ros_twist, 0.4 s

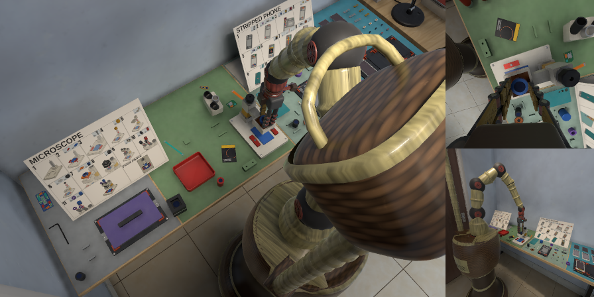R 395 -266 946, 1 -1 -100, 90 -44 1, 40. Base. Camera 42 404 2092, 29 -35 -89, -73 -68 3

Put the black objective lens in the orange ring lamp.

twist: {linear: {x: 0.001, y: 0.000, z: -0.016}, angular: {x: 0.00, y: 0.00, z: 0.00}}
gripper: {position: 0.031}
cmd_vel: {linear: {x: 0.000, y: 0.000}, angular: {z: 0.000}}
